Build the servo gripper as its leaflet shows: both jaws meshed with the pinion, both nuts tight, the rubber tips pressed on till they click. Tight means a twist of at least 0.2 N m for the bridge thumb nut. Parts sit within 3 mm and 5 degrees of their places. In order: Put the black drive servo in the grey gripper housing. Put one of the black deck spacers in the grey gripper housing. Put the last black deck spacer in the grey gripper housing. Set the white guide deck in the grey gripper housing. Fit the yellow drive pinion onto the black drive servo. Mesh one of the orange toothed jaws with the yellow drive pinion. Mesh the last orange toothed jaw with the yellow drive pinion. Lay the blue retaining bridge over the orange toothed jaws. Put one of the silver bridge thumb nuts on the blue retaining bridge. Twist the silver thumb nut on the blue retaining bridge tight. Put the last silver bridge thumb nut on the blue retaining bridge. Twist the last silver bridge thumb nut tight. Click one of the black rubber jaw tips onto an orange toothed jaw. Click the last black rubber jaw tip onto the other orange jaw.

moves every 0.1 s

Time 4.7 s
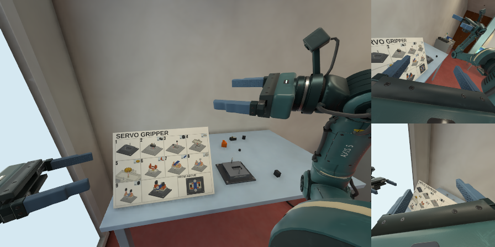C522 R520511331420508560555469578110e592575315 L444549306583508555556488418110e383593220

hold
B500499500
B500496500
B500493499
B499489498
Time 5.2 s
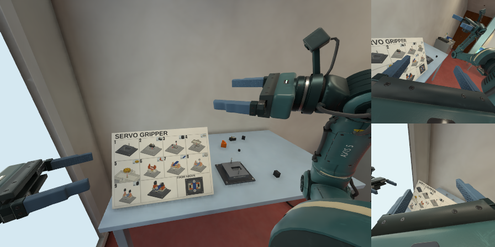C522 R520511331420508560555469578110e592575315 L444549306583508555556488418110e383593220

B499485498
B499482498
B499479498
B498476497
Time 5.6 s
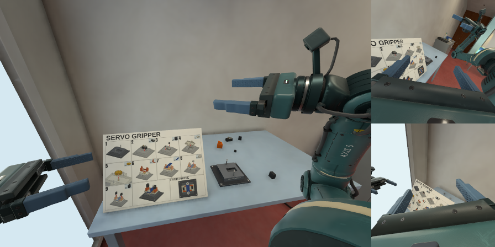C522 R520511331420508560555469578110e592575315 L444549306583508555556488418110e383593220

B498474497
B498471497
B498469496
B498467496
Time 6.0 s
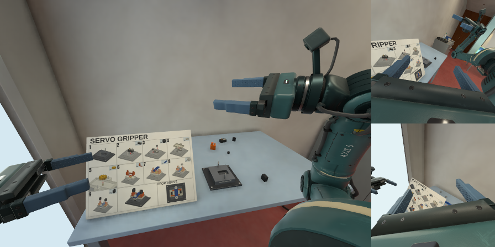C522 R520511331420508560555469578110e592575315 L444549306583508555556488418110e383593220

B498465496
B497464496
B497463495
B498462495
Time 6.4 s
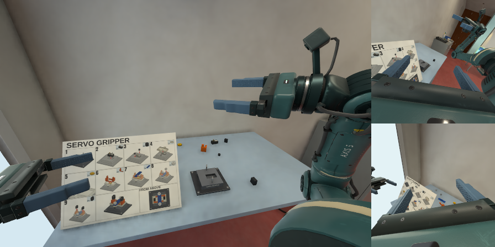C522 R520511331420508560555469578110e592575315 L444549306583508555556488418110e383593220

B498462495
B497463496
B497463496
B498463496
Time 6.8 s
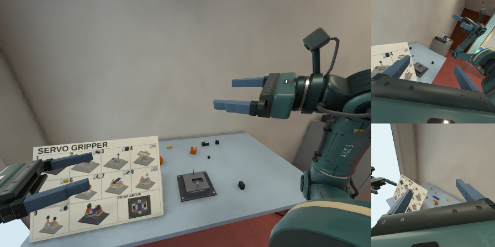C522 R520511331420508560555469578110e592575315 L444548306583508555556488418110e383593220

B498464495
B498466495
B498468496
B498469497
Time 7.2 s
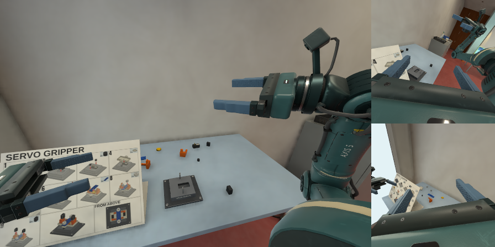C522 R520511331420508560555469578110e592575315 L444549306583508555556488418110e383593220

B498472497
B498474497
B498477497
B499480498
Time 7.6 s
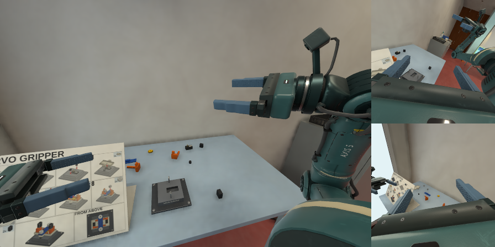C522 R520511331420508560555469578110e592575315 L444549306583508555556488418110e383593220

B499484498
B499487498
B499490499
B500494499
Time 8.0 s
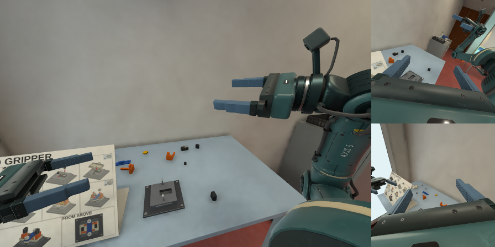C522 R520511331420508560555469578110e592575315 L444548306583508555556488418110e383593220

hold
hold
hold
hold
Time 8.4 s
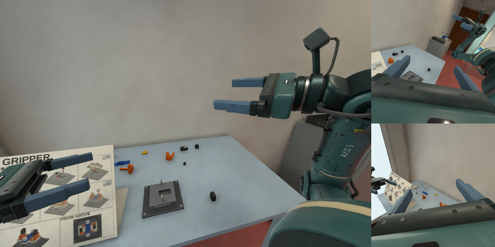C522 R520511331420508560555469578110e592575315 L444549306583508555556488418110e383593220

hold
R497509514498502499500
R494518529497504498495
R491524539496505498500
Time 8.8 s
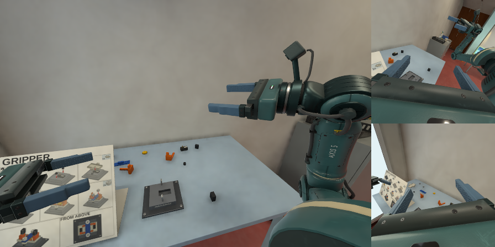C522 R518516340423511563558471576105e591578314 L444549306583508555556488418110e383593220

R490527543495506497495
R490529545494507497500
R490530546494507498500
R490530546494507498500
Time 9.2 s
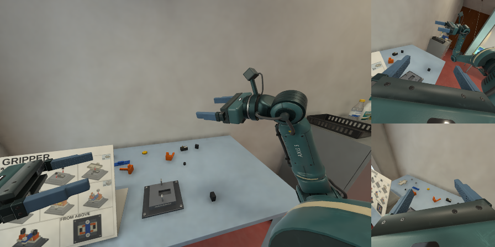C522 R514530360430520568564475573102e590582312 L444549306583508555556488418110e383593220

R490530545494507497495
R490531545493508497500
R491532544493508498497
R490533544493508498500
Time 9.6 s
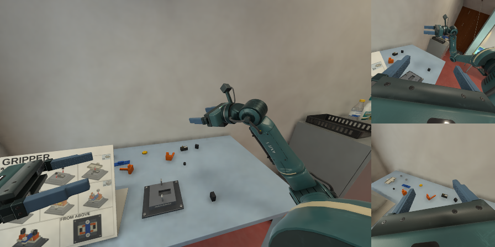C522 R509544379439531573571480568094e587583314 L444549306583508555556488418110e383593220

R490532543494508498496
R490533542493508498500
R489534542493508498497
R489535541493508499500
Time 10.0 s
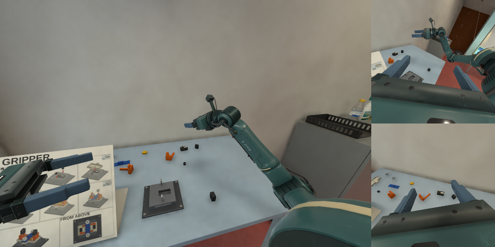C522 R504559398449541576578484561087e578584319 L444549306583508555556488418110e383593220

R490537539492509499496
R490538536491510499500
R489540534491510499496
R488543531491510500500e467506507
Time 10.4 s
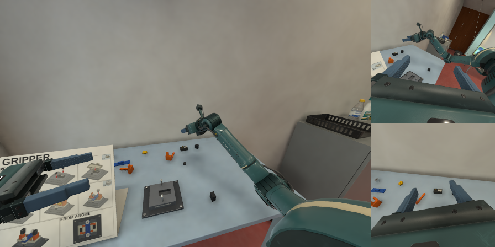C522 R500577414461552576585491551079e566587323 L444549306583508555556488418110e383593220

R488545527490511500496e467506505
R489544524490511500500e469503505
R490541522491510501500e475497507
R491535519493507501500e485490508
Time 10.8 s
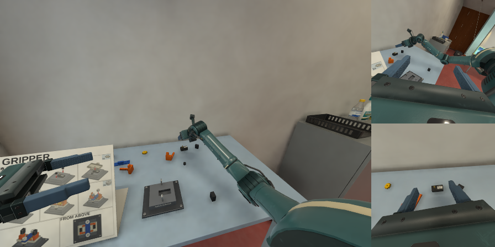C522 R495597424471563572592497539075e552587326 L444548306583508555556488418110e383593220

R493529517495506501497e490486509
R495522514496505501500e492486509
R496517512497503500500e492489507
R497512510499502500500e492493505
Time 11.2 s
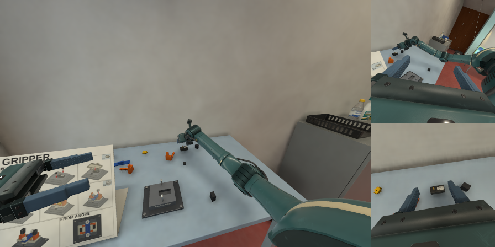C522 R493606429476567570594499533072e548582330 L444548306583508555556488418110e383593220

R497509507
R498505505
R499503503
R500501502
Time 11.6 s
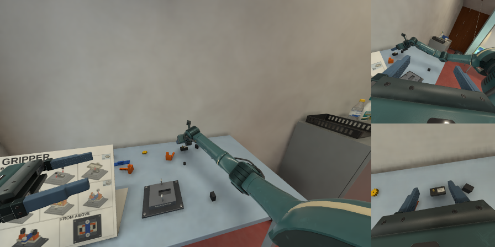C522 R492609431476567571594499533072e546581330 L444548306583508555556488418110e383593220

hold
R500500500
hold
R500500500499500500500
hold
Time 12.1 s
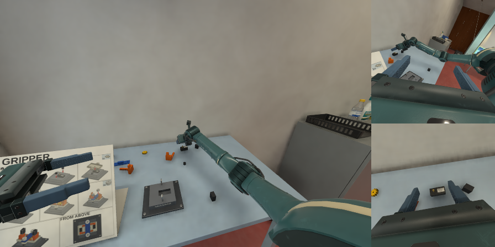C522 R492609431476567570594500533072e545580330 L444548306583508555556488418110e383593220

hold
hold
R501510503500501500500
R503520507499501500500e496495502
R502521507e496494502
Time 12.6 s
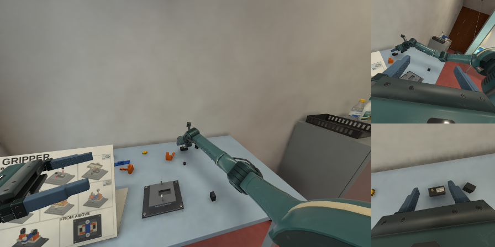C522 R492613433476568570595500532072e544580331 L444548306583508555556488418110e383593220

R502517505
R500517503
R499514503
R499508501
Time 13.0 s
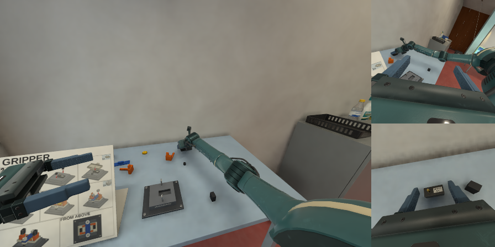C522 R492621435476568570595500532072e541580331 L444549306583508555556488418110e383593220

R500502500
hold
R500499500500500500460
R500500500499500500460
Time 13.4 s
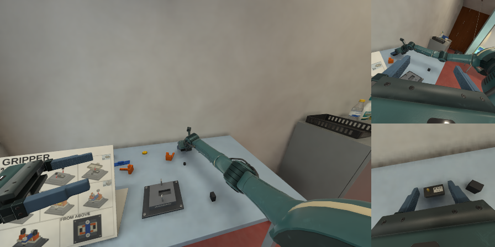C522 R492621435476568570595500532068e541580331 L444549306583508555556488418110e383593220

R500500500499500500460
R500500500500500500460
R500500500500500500460
R500500500500500500490
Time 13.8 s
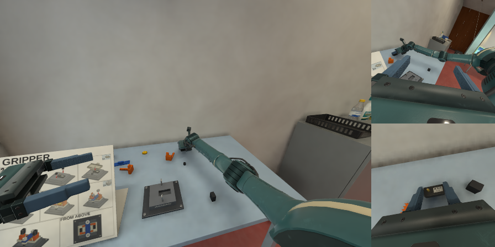C522 R492621435476568569595500532048e541579331 L444549306583508555556488418110e383593220

R500499500500500500490
R500494500500500500490
R500488500
R500483500
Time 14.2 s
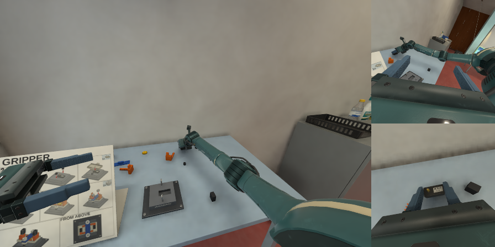C522 R492618435476568569595500532048e541579331 L444549306583508555556488418110e383593220

R500482500
R500489500
R500496500
hold
R500500500
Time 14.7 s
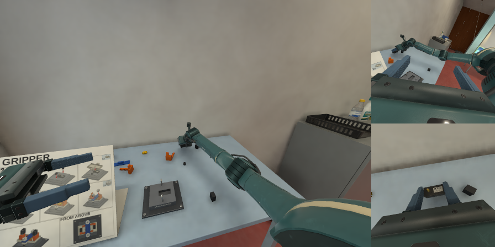C522 R492614435476568569595500532048e542577332 L444549306583508555556488418110e383593220

R500498499
R500487495
R501475489500501500500
R503472475
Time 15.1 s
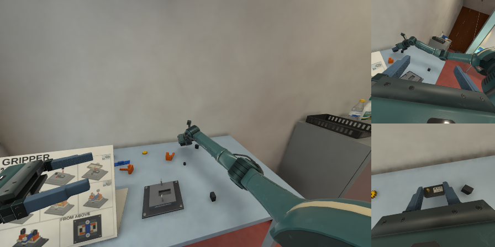C522 R493608432477568569595500531048e546577332 L444549306583508555556488418110e383593220

R503477461
R504486453500501501500
R504494450
R504499449
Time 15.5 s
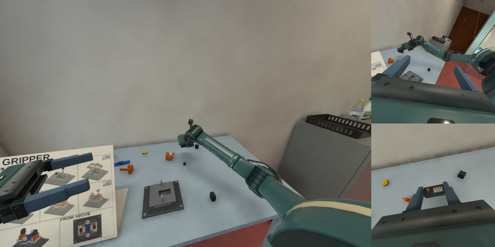C522 R494600413477568570595501530048e561583327 L444549306583508555556488418110e383593220

R504501449
R503501449499501500500
R502501448
R501501449500501500500
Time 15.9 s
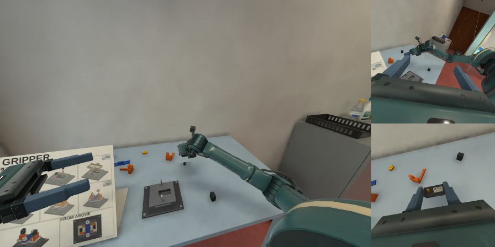C522 R496600390478568570596501529048e572587321 L444549306583508555556488418110e383593220

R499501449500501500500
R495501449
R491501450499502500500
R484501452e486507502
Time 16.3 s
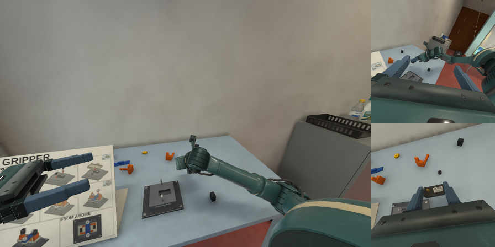C522 R494600368479567571596501528048e574590317 L444549306583508555556488418110e383593220

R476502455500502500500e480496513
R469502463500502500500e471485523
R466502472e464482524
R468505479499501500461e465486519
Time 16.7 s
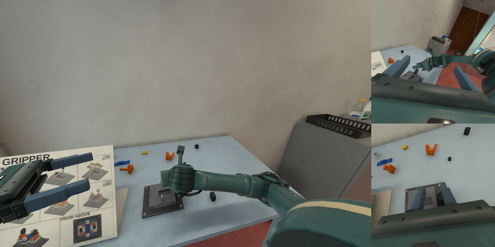C522 R482601351481567572597500525038e563586325 L444549306583508555556488418110e383593220

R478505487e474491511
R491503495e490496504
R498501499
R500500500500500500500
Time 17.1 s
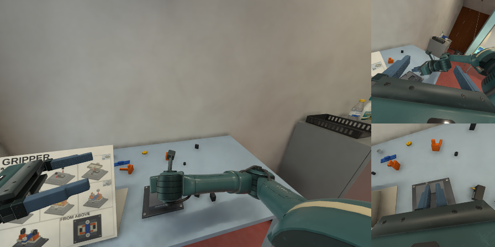C522 R476602348482568572597501524009e556583328 L444548306583508555556488418110e383593220

hold
hold
R500500500500500500540
R500500500500500500540
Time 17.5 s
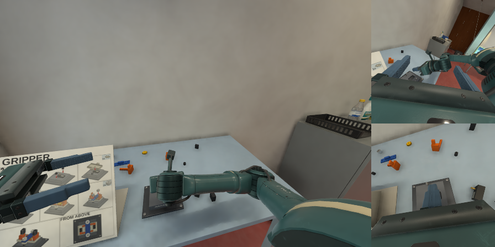C522 R476602348482567572597500524003e556584328 L444549306583508555556488418110e383593220

R500500500500500500540
R500500500500500500540
R500500500500500500537
hold
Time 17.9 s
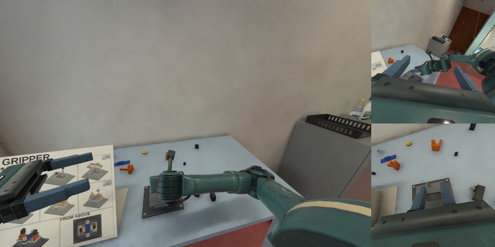C522 R476602348482567572597500524039e556584328 L444549306583508555556488418110e383593220

hold
hold
hold
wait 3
R500498500 L500498500
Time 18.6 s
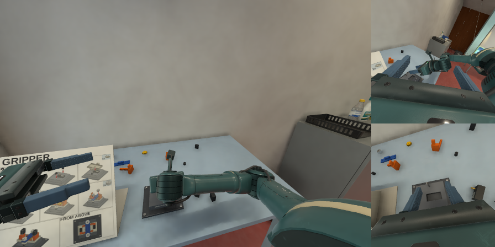C522 R476602348482567572597500524058e556584328 L444549306583508555556488418110e383593220

R500493500e500492500 L500493500e500493500
R500484500e500484500 L500485500e500484500
R500478500e500479500 L500478500e500479501
R500477500e500478501 L500476500e499477501
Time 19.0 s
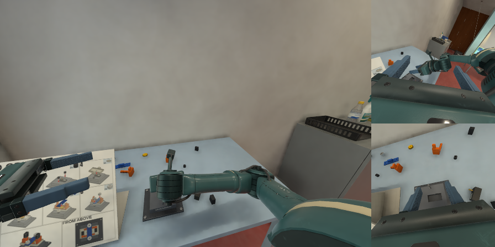C522 R476601348482567572597500524058e556583328 L444548306583508555556488418110e383593220

R500478500e500479500 L500478500e499479500
R500483500e501481499 L500484500e501482498
R500492500e501489499 L500492500e502490497
hold
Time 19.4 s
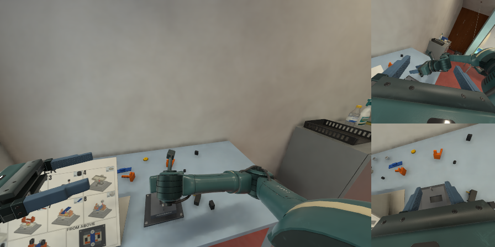C522 R476602348482567572597500524058e556584328 L444549306583508555556488418110e383593220

L500500500
hold
hold
hold
B501498504
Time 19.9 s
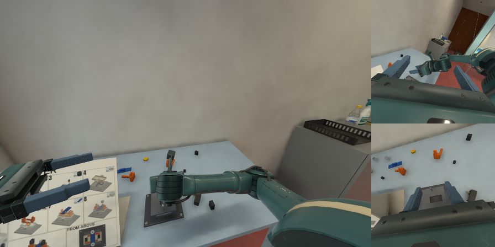C522 R476602348482567572597500524058e556584328 L444549306583508555556488418110e383593220

B502492514
B503486526
B505481536
B507476545
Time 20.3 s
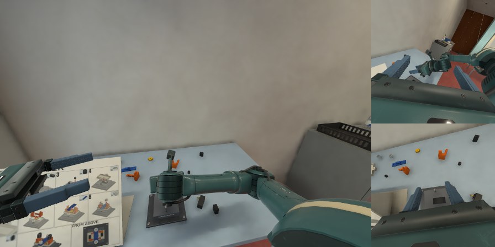C522 R476602348482567572597500524058e556584328 L444549306583508555556488418110e383593220

B509471553
B509468559
B510467562
B510467563
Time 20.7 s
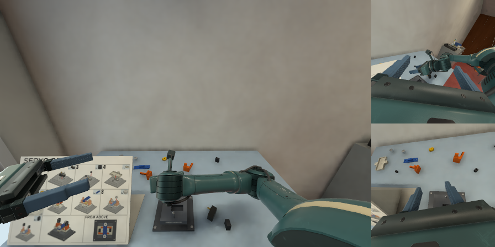C522 R476602348482567572597500524058e556584328 L444549306583508555556488418110e383593220

B510467562
B510469559
B509471555
B507475547
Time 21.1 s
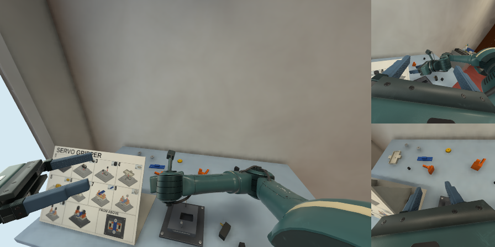C522 R476602348482567572597500524058e556584328 L444549306583508555556488418110e383593220

B505480538
B504485528
B503491517
hold
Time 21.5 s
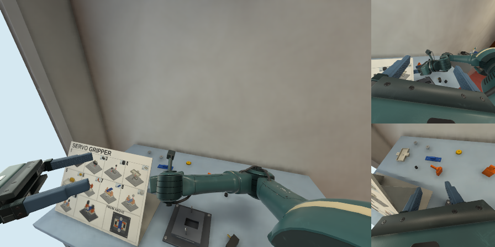C522 R476602348482567572597500524058e556584328 L444549306583508555556488418110e383593220

hold
hold
hold
hold
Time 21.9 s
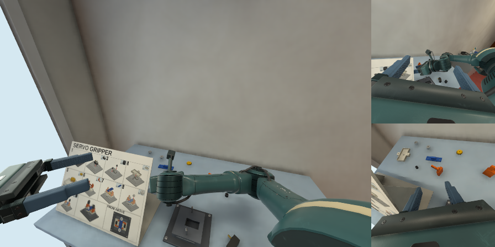C522 R476602348482567572597500524058e556584328 L444549306583508555556488418110e383593220

R510500496496498499500e511491502
R519500492491497498503e522482505
R521504492486496496500e525475506
R519509494483495495500e524479502
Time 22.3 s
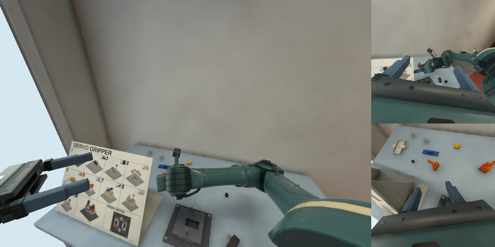C522 R482603345482576562596500528061e563577329 L444548306583508555556488418110e383593220

R517510495483494495500
R515511495483494494500
R515511495483495494500
R515511495483495494500
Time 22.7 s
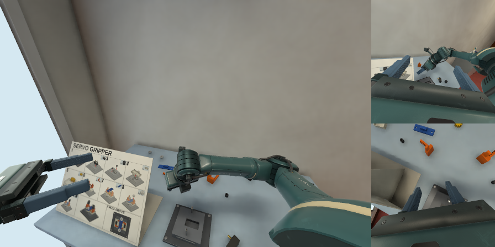C522 R490607343484591539593501536061e571573328 L444549306583508555556488418110e383593220

R517511493484494493503
R518511491484494493500
R519510490484495492500
R520510488484495492500
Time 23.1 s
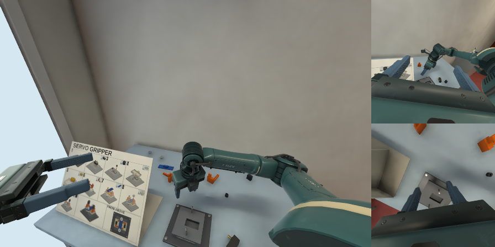C522 R497612339493599514590501544064e575571327 L444549306583508555556488418110e383593220

R521510486484494492500
R522509485484494491503
R524509483485495490500
R525509481485495491500
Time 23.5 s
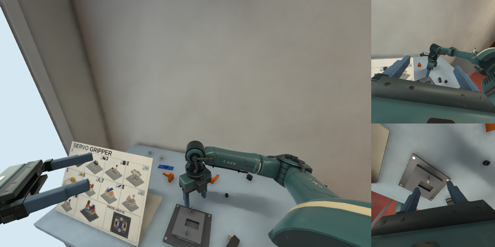C522 R507616332506599489586501551067e578571326 L444549306583508555556488418110e383593220

R526509479485495491500e506496498
R527509479485494490500e506494499
R527508479486494490500e506493499
R526509480487495491503e507492499
